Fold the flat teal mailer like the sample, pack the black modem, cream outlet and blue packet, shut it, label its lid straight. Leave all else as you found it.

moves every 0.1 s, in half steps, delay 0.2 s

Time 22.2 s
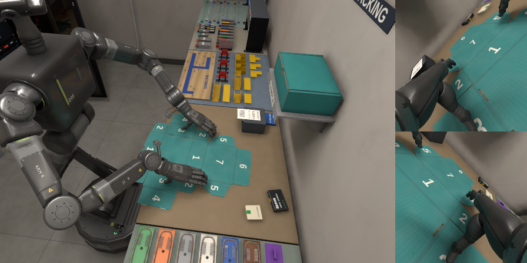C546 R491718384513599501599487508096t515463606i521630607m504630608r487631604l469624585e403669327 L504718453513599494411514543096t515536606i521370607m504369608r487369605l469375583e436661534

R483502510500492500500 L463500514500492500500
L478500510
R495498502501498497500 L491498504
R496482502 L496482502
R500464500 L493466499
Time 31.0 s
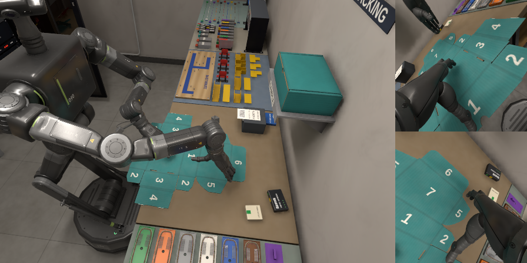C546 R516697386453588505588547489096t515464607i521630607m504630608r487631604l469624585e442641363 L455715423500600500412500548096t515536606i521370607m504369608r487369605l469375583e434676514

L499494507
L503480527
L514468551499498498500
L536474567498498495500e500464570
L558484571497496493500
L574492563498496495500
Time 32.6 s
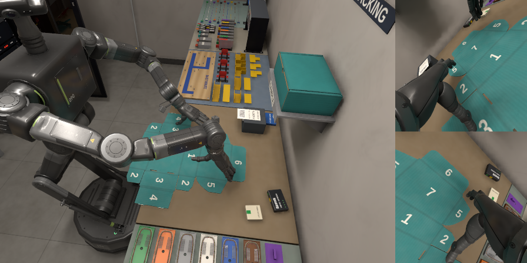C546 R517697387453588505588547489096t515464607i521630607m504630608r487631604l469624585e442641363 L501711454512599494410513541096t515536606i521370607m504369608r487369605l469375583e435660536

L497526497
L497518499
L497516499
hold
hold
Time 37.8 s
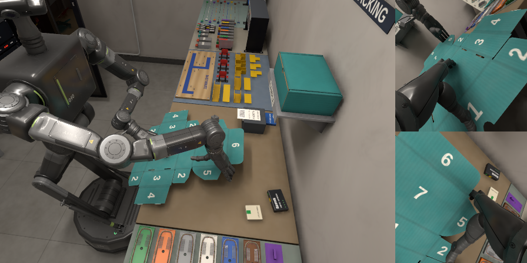C546 R515695386454588506588547487096t515464607i521630607m504630608r487631604l469624585e441641359 L456722424537593495420535549096t515537606i521370607m504369608r487369605l469375583e425683518

R477498503
R482498504e494502481
R489496500 L500500500501500506500
R494494501 L500498500501502513500
R495494502i501498501 L501498502503502516500
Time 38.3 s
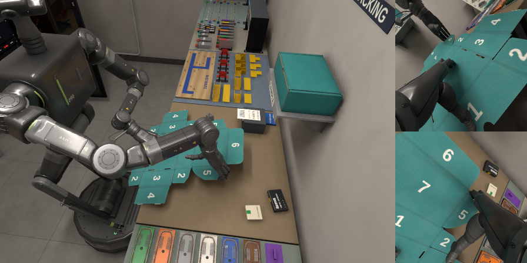C546 R510694386454589507588546487096t515463606i521631606m504630608r487631604l469624585e439642353 L456722423536593495420534549096t515537606i521370607m504369608r487369605l469375583e425683518

R495494502i501498502 L501498502504500518500
R495498502i501497502 L500496500503500523500
R496504502 L500496500504500524500
R498508501i501497502 L500496500505500526500
R496506502 L500498500505500526500
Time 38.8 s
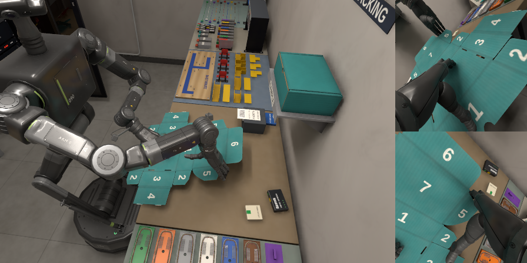C546 R510693386454588507587547487096t515463606i521630606m504630608r487631604l469624585e439642353 L455721424520598497416519550096t515536606i521370607m504370608r487369605l469375583e428681517

R494502501i501498502 L500500500503500523500t500499501m500502502
R492498501 L500502500504500518500e517486495
R490492502 L500502500503500516500t501500500
R486482502 L500504500504500514500t501500500
R477464503i501497502 L498504501502500510500m500501502
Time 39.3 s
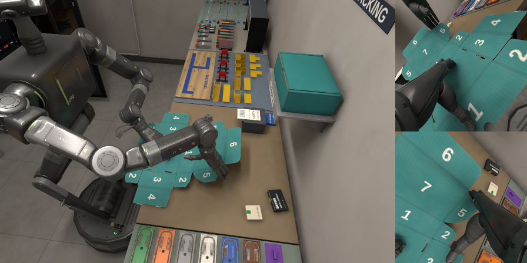C546 R509694386454588507587547487096t515463606i521630607m504630608r487631604l469624585e438643352 L455720423505600499414505551096t515536606i521370607m504370608r487369605l469375583e432678516

R467448506
R455438507
R443434510i500498502
R429434512
R421438513 Lt499500500
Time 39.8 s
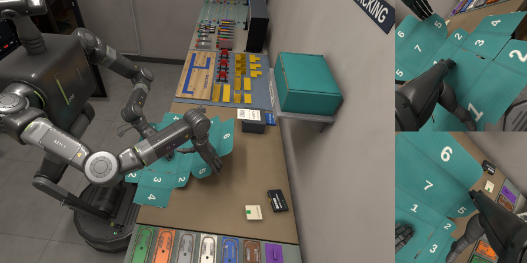C546 R500682387454589507588546487096t515463606i521630607m504630608r487631604l469624585e435641344 L455720423502600499414502551096t515536606i521370607m504370608r487369605l469375583e432678516

R412446513e477482453 Lm501501501
R406454515e477460447
R402464515e477446447
R402474515e475450452
R400484516e472456456
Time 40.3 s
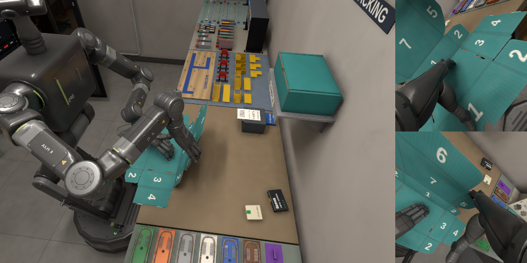C546 R478669391455589506588546487096t515463606i521630607m504630608r487631604l469624585e429635332 L455720423502600499414502550096t515536606i521370607m504370608r487369605l469375583e432678516

R400492516i500498501e474474466
R402502515 Lt501500500
R402512515
R408520514
R412528515i499499500
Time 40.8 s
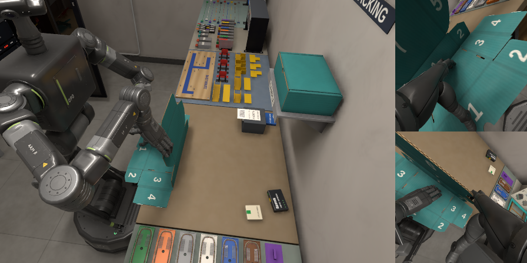C546 R452668394454589507588546487096t515463606i522629608m504630608r487631604l469624585e422630323 L455720423502600499414502550096t515536606i521370607m504369608r487369605l469375583e432678516

R427534513
R441534511
R466520506
R490506502
R523484497
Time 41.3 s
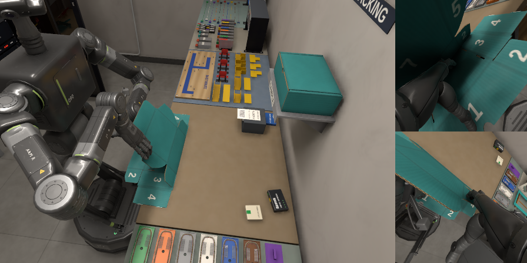C546 R435675397454589507588546487096t515463606i521629607m504631608r487631604l469624585e419635321 L455720423502600499414502550096t515536606i521370607m504369608r487369605l469375583e432678516

R547470492 Lt499500500
R572462490i500500501
R587462488
R593470487 Lm501502501
R595480487e521482517
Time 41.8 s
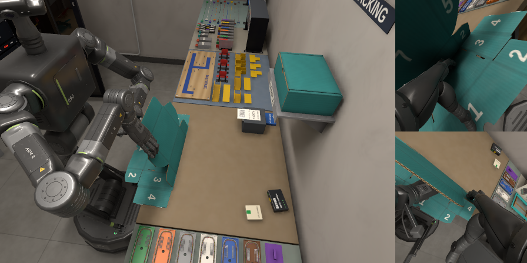C546 R448669395454588507587547487096t515463606i521629607m504630608r487631604l469624585e422631322 L455720423502600499414502550096t515537606i521370607m504369608r487369605l469375583e432678516

R598492485e522484521
R598502485i500500499
R596514486 Lt500499500
R596522486 L498500501502502504500i500501500m501502502
R593530487 L499478503502506504500t500499501
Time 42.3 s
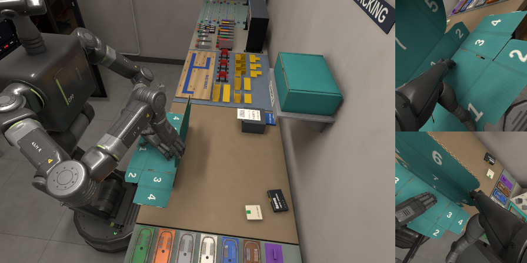C546 R473668391453588507587548487096t515463606i521629607m504630608r487631604l469624585e428628329 L455720423502600499414502550096t515537606i521370607m504370608r487369605l469375583e432678516

R581534481t500503503i500498503m500497503r500497503l501498502 L499454503502512504500t500497503i500503503m501504504r500503503l501502503
R548526450i500499502m500499501 L502448505501528502500t500496503i500502502m500501500
R510512419t500509506i500495503m500497501r500495505l501497503 L505462511501546502500t500489508i500506504m499502501r500505504l501504504
R489504406t500503503i500495503m500496503r500497503l500499502 L512472521501556502500t500498503i500503503m499502503
R486504423500500496500t500505504i500495504m500493506r500495504l501498502e459498452 L517476528500556500500t500500501i500502501m500501501r500505504l501503504
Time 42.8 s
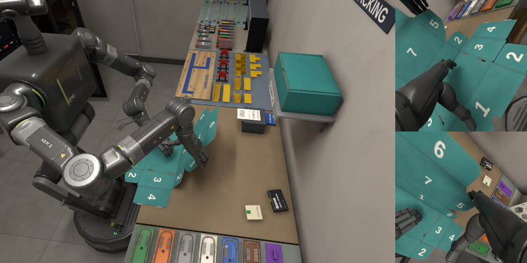C546 R489674381453588507587547487096t515467609i521627609m504628609r487627608l471619590e429630331 L456713425500600500425500566096t515531610i521374610m504373610r487373608l470378587e436671520

R487506456499494483500t500504504i500498503m500492508r500495504l501497503e458498455 L527482541500556500500t500491505i500508504m500505502
R485508487500488470500i500495504m500495504r500495504l501496504 L533484551500556500500t500499501i500504503m500505503r500504503l500500501
R478510505501484462500t500506505i500495504m500495504r500495504l500495504 L541486558498556501500t500500501i500501502m500503504r500503502l501503503
R472514506500484461500t500508504i500493505m500495503r500495504l500495504 L544488566498556501500t500502500i500500502m500502504r500504503l501504504
R463516505500484461500t500507504i500490506m500495503r500494504l500495504 L551490571500556500500t500499501i500503503m500504504l501504504
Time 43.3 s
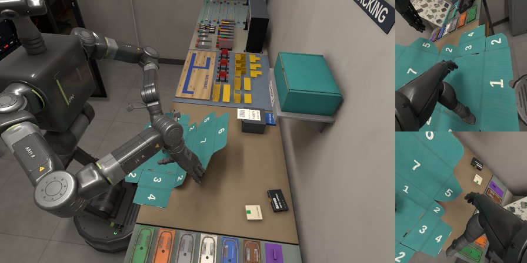C546 R487677370470595504595531494096t515475616i521620615m504619617r488620614l472614595e418632319 L463708435500600501467500594096t515527614i521380614m504378615r487379613l471381591e440654535

R458520508502484460500t500506503i500493504m500493504r500494504l500495504 L553494575500554500500t500497502i500505504m500506504r500504503l500503503
R449524509501484458500t500506504i500496503m500496503r500494503l500495504 L548494569498546501500t500497502
R444528512502484460500t500506504i500495504m500494504r500494503l500496503 L536496552498534501500t500495502i500503501m500502500
R438532512502484460500t500505502i500491504r500494503l500494504 L519496529500520500500t500492503i500506502m500503501
R434534514501484462500t500506502i500494503m500493502r500495502 L505498511t500501500i501500500m499500500
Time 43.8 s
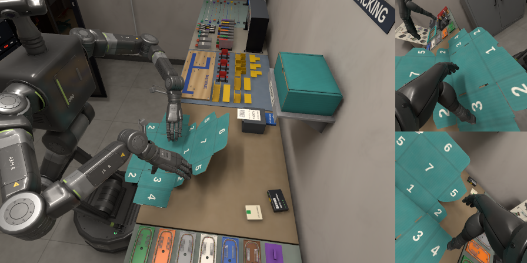C546 R477683372505600503600495508096t515486622i521610622m504611623r488610620l472606601e399637308 L475707452500600499507501600096t515523617i521385619m504384620r488384616l472387596e440646541

R440530513501486467500i500497501r500495501 Lt500501500i500499500m500499500
R449524514501488473500i500497501m500496501r500495500l500498501 Lt500503499i500497499
R471512508500494485500i500496500m500495500r500495500l500498501
Rt500504501i500497501m500499500
R500500500t500513502i500494501m500498500r500499500
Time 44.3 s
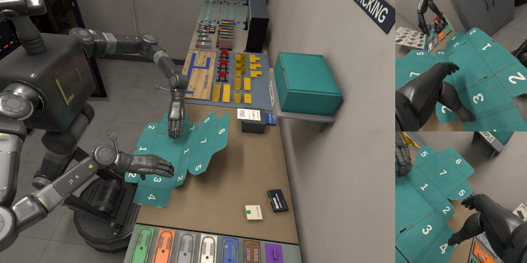C546 R464689375530595506593469519096t515491624i521601625m504602625r488601622l472600604e382641303 L476707454500600500511500599096t515522618i521385619m504384620r488384616l472387596e440646541

R502500499500500500500t500503500i500498500l500502499
Rt500506501i500495500m500496500l501500500
Rt500494499i501503499m500499500l500499500
B496500500
Ri500504500 B484501501
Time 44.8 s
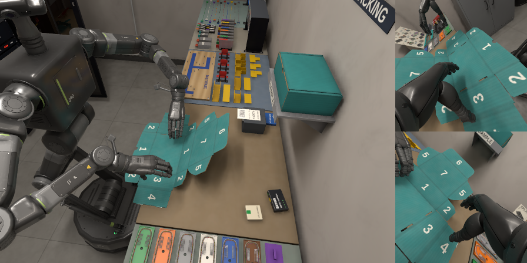C546 R465690375531595506593469519084t515499626i521596626m504599625r488600622l472600605e382641303 L476707454500600500511500599096t515522618i521384619m504384620r488384616l472387596e440646541

Rl500501500 B469501503
B460501504
B460501504
B468501503
R509502500 B484500501
